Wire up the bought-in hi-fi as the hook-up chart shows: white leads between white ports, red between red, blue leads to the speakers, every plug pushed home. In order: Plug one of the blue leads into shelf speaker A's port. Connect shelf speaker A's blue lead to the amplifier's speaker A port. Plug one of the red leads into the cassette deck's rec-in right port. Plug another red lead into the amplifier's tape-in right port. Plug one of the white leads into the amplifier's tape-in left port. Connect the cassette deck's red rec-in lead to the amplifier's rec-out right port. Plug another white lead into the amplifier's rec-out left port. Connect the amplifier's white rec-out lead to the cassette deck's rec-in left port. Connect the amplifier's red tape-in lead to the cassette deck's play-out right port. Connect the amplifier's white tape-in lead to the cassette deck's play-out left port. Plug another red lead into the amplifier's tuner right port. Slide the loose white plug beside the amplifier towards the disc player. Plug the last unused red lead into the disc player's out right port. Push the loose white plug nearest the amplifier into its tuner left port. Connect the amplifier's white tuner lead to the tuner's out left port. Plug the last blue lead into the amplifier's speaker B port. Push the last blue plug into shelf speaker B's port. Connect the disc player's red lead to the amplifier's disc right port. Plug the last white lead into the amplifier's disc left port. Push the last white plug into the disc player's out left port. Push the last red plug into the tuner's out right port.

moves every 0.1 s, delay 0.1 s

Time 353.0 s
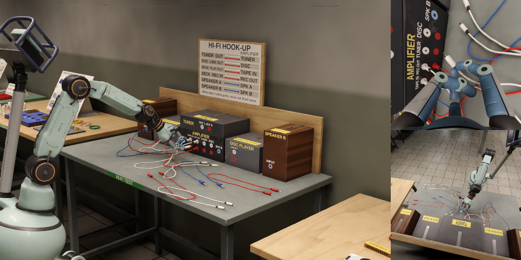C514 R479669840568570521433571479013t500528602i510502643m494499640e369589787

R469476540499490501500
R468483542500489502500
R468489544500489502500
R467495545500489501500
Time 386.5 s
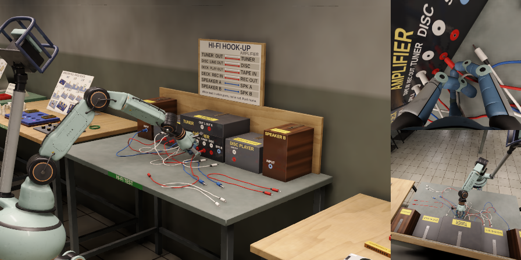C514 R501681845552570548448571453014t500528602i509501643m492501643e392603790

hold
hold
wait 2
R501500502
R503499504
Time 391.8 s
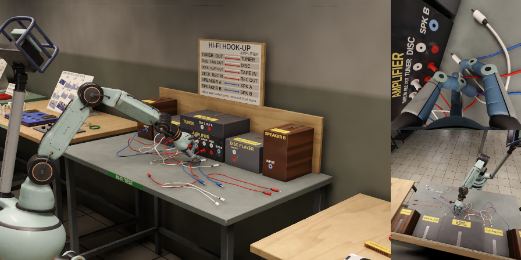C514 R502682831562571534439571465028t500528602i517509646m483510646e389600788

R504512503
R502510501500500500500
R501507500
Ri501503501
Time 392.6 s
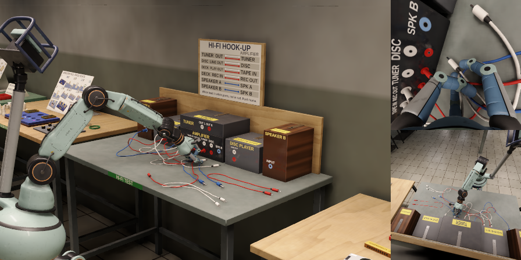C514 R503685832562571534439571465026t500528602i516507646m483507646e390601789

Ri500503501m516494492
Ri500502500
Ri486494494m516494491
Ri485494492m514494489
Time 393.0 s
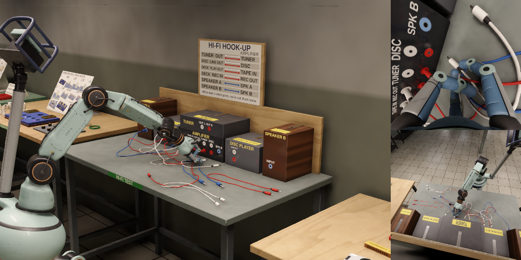C514 R503686832562571534439571465016t500528602i515506646m495500640e390602789

Ri486494492m514495489
Rm514496488
Rm513497488
Rt500500499m510498489
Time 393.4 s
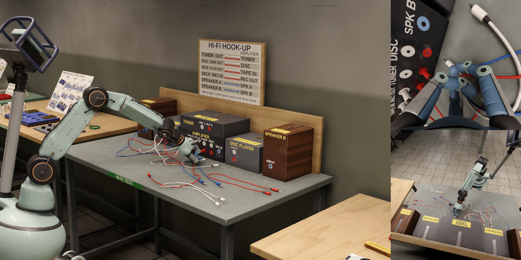C514 R503686832562571534439571465014t500528602i505502641m508492628e391602789

Rt500499498m508498490
Rm507499491
Rm506499491
Rm506499491
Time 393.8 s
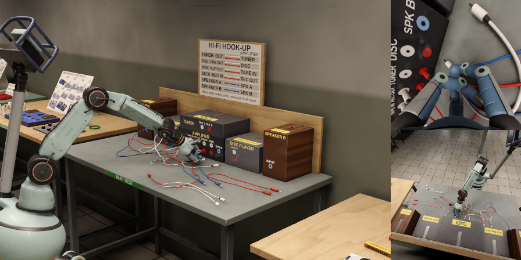C514 R503686832562571534438571465013t500527599i502500639m511491622e391602789

Rt500500501m506499491
Rt500501502m505499491
Rt500501503i500501503m502501500
Ri514509508m494506510
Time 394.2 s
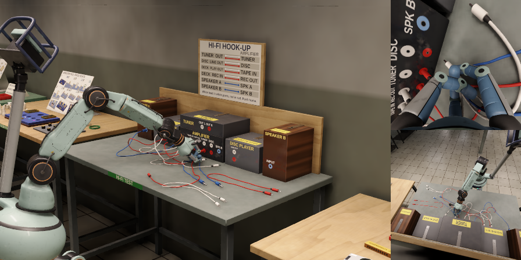C514 R503686832562571534439571465014t500528599i501500638m512491618e391602789

Rm491508512
Rt500499501m490508512
Rt500499499i508506503m488508511
Rm487507510
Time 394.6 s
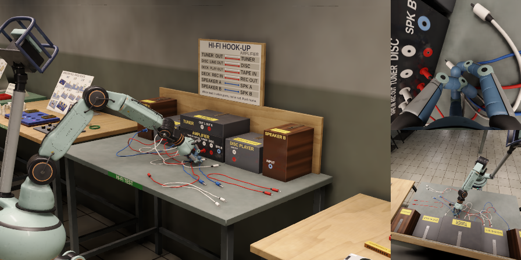C514 R503686832562571534439571465014t500528601i511505644m504498631e391602789

Rm487508509
Ri507506503m489507508
Rt500500501i506505503m488508507
Ri505504502m486510507
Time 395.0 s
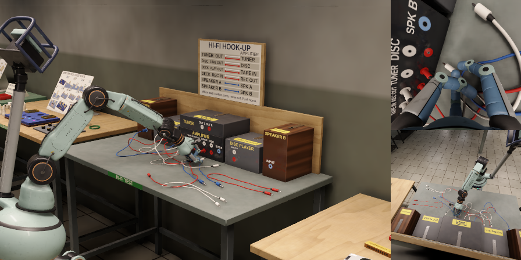C514 R503686832562571534439571465016t500528600i512506644m493503639e390602789

Rt500500502m486511507
Rm487511507
Rm487512506
Rt500500498m487513506
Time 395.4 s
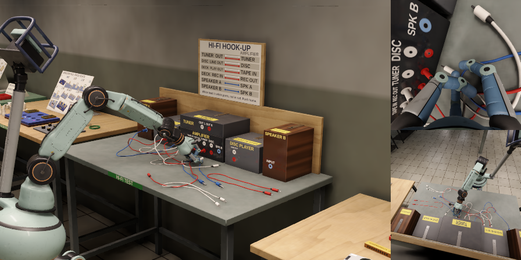C514 R503685832562570534439571465020t500528602i514507645m490505640e390602789

Rm488513506
Rm488513506
R499502501m489513506
R498495501m490513506
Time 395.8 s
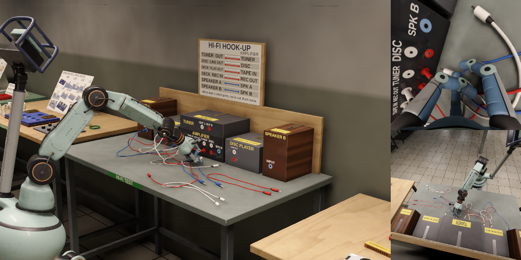C514 R503685832562570535439571465022t500528600i515508645m489506641e390601789

R494487499t500500501i501501501
R488481494m493509504
R484480490t500500502m498500503
R484486490t500500502m501494501
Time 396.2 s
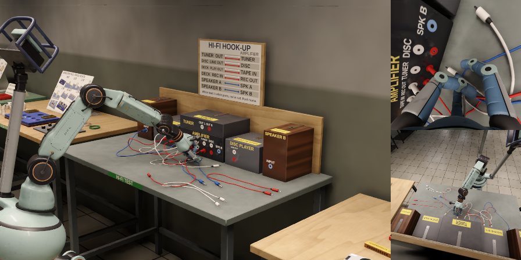C514 R500679831562571535439571465034t500528601i517510647m480518647e384597787

R488493493m504493500
Rm504494499
hold
hold
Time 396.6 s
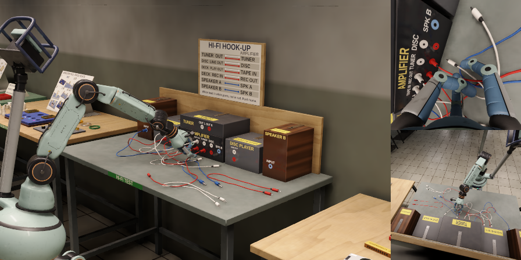C514 R496676828562571535439571465029t500528602i517510647m483511647e381594786

R500500500
hold
R501502502500497500500
R503505506500493500500
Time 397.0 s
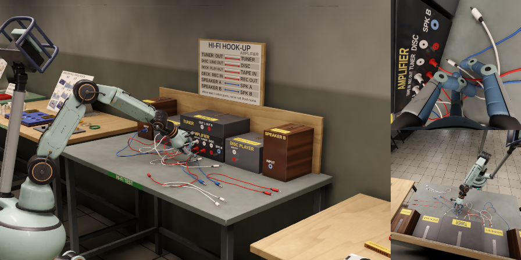C514 R496676828562571535439571465028t500528603i517510647m483509647e382595786

R507510512500487500500
R509515516500483500500
R509517515501484500500
R506517511501489500500
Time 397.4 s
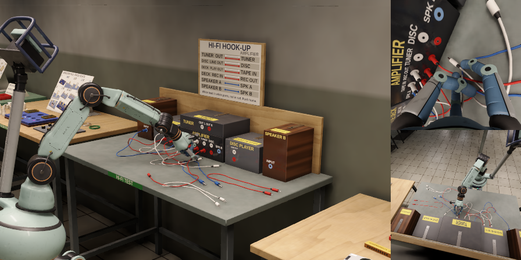C514 R498681834553571546447570453028t500528602i517510647m483509647e390600787

R504515506501494500500
R502512503
hold
R501507501i501504501
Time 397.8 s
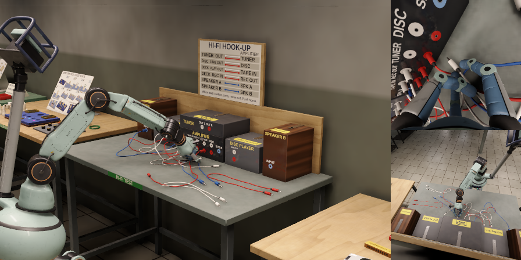C514 R499685836549570551451571450025t500528602i516506646m484505646e393603787

Ri501508502
Ri502511503
Ri500509503m509499500
Ri499504502m516495492
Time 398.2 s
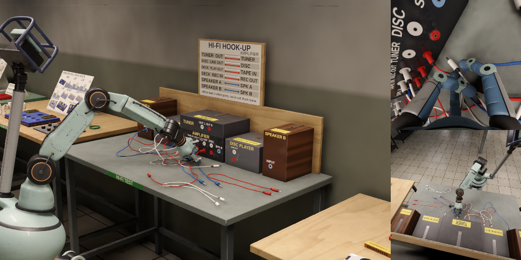C514 R500686836549570551451571450025t500528603i516506646m484505646e393603787

Ri499503501m516495491
Ri486495495m515494491
Ri484495491m514494489
Rm515496489
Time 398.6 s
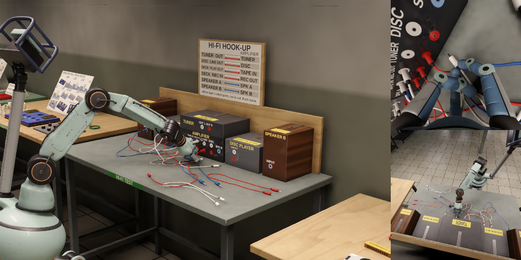C514 R500686836550571551451571449012t500528602i512503645m499498638e393603787

Rt500500498i489497493m514497488
Rt500499498m513498487
Rm507498491
Rm505498492
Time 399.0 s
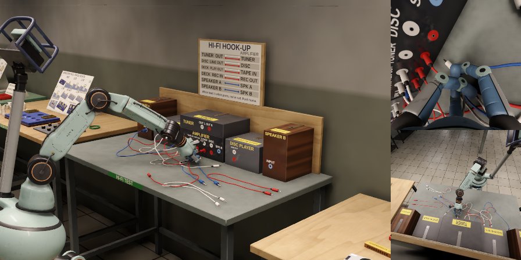C514 R500687836549571551451571449014t500528599i503500639m512492625e394603787

Rt500500501m505499492
Rm504499492
Rt500500502m504499492
Rt500500503m504499492
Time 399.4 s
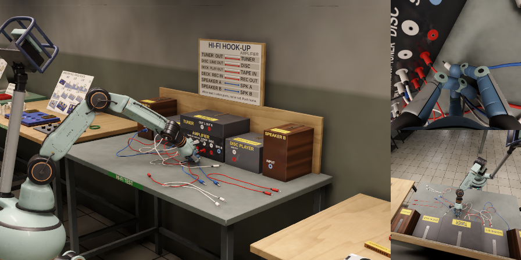C514 R500687836549571551450571450014t500528599i501499638m513491620e394603787

Rm505499491
Rm505499491
Rt500499501i514509508m495504509
Rm490506512
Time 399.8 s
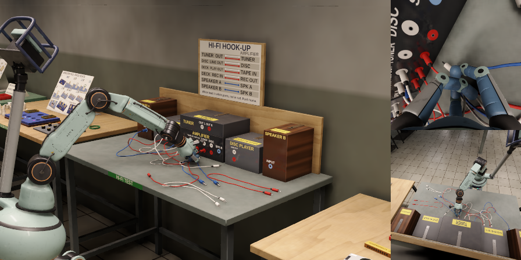C514 R500687836549571551450571450014t500529598i500499637m512492619e394603787

Ri514509508m490507512
Ri511508506m488507511
Rm488508510
Rt500500501i514511506m487508510
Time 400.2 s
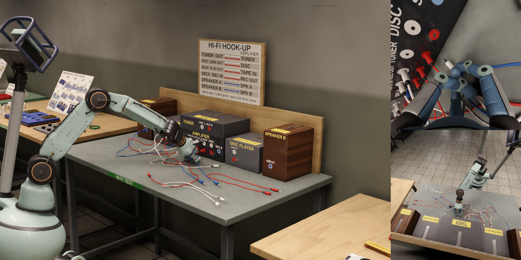C514 R500686837549571551451571450011t500528600i509504643m502497631e393603787

Rt500500502i514513506m488509509
Ri513514506m490508507
Rt500500502i512516505m489511507
Ri511517505m488514507
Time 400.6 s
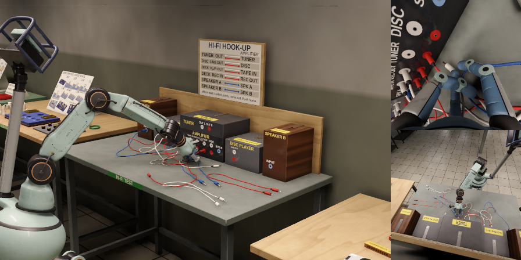C514 R500686837550570551451571450017t500528602i513506645m492502639e393603787

Rt500500498i511518505m489516507
Ri511518504m490517506
Ri511518505m490517506
Rm489516506
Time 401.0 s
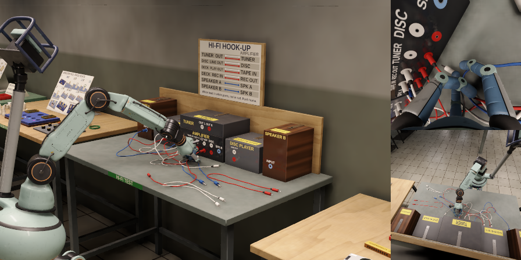C514 R500685836550570551451571450022t500528600i515509646m490507641e393603787

R499508500499500501500i511516504m488513506
R499506499t500500501i512515504m487510506
R499500499m487508506
R497493497t500500502i511512504m487505505
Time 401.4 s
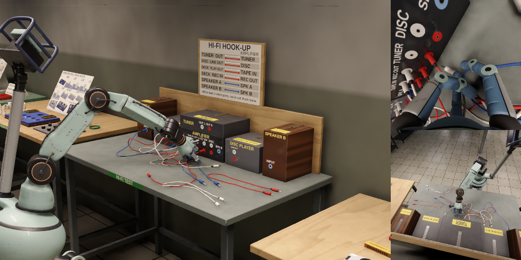C514 R500684836550570551451571450027t500528600i517512646m487510643e392602787

R491485491t500500502i508508504m489502505
R487481486i501498501m496499503
R486484486i493490498m503498501
R490492489i491490497m506498499
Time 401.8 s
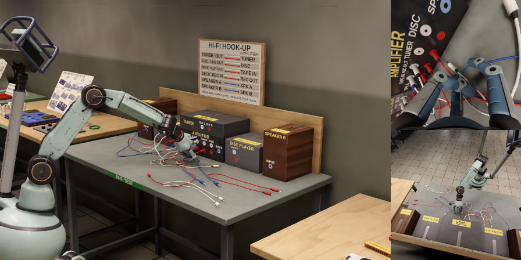C514 R496678832550571551451571450041t500528602i525518650m476512648e386597784

R495497494i493493497m506498498
hold
hold
hold
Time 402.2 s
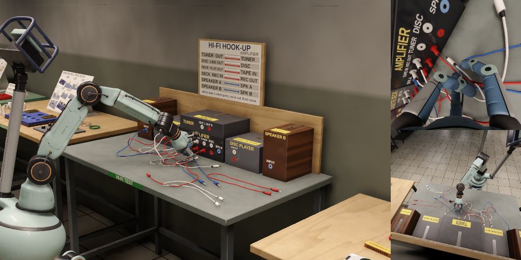C514 R494677830549571551450571450029t500528603i517510647m483510647e385596784

R500500504497499503500
R501500507494499506500
R503500512489499511500
R505500516484499515500
